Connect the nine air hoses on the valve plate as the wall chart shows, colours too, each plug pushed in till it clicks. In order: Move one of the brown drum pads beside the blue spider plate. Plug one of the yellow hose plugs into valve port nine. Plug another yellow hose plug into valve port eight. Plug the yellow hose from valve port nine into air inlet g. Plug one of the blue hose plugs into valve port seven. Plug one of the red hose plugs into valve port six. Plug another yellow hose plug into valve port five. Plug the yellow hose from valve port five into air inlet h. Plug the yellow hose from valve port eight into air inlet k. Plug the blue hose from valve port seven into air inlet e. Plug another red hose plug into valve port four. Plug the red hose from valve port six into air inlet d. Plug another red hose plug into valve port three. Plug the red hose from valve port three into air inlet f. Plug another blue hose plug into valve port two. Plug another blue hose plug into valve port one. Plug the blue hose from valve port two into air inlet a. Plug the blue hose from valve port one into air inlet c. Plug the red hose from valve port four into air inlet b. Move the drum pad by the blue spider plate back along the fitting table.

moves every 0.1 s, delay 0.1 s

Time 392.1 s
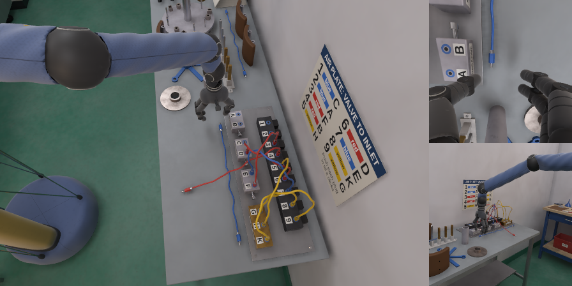C562 R501744413499600502401499486072t500452676i515546678m485546678e433598346

hold
hold
hold
R499499499
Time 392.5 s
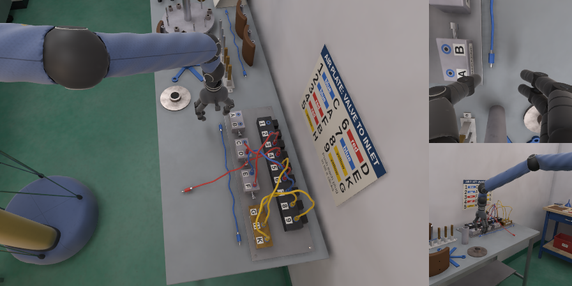C562 R501744413500600502401500486072t500452676i515546678m485546678e433598346

R499499498
R499499498
R499498499
hold
hold
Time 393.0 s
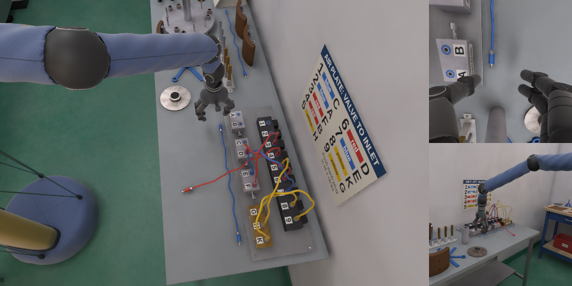C562 R501744413500600502401500486072t500452676i515546678m485546678e433598346

R500501492500500501500
R501503484500500502500
R501504481500500502500
R501504482499500502500
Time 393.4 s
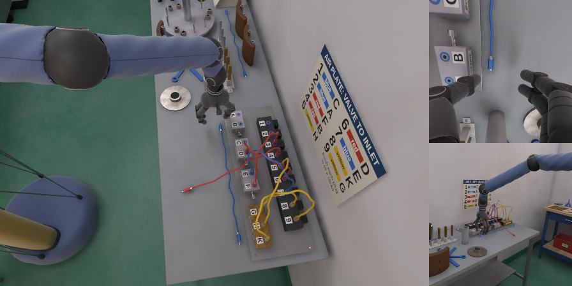C562 R502746408497600502401498486072t500452676i515546678m485546678e433598346

R500509489
R499515496
R498518499500500500500
R498517499
